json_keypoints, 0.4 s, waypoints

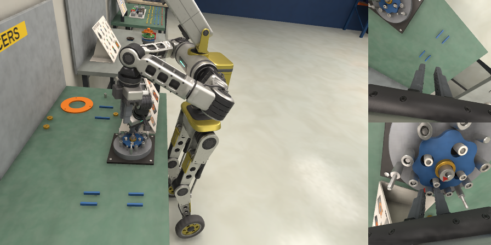R 354 92 73, 15 -32 -94, 90 43 -1, 20. L 431 384 353, 12 3 -99, -24 97 0, 20. Base. Camera 511 1076 824, -32 -76 -56, -94 31 12
{"right": {"points": [336.7, 129.7, 185.6, 336.4, 83.0, 73.3, 372.0, 100.1, 73.1]}, "left": {"points": [417.4, 380.5, 472.1, 426.6, 403.5, 353.0, 436.0, 364.5, 352.9]}, "base": [0.0, 0.0, 0.000]}

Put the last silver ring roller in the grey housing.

{"right": {"points": [336.7, 129.7, 208.6, 336.3, 83.0, 96.3, 372.1, 100.2, 96.0]}, "base": [-0.1, -0.1, 0.000]}
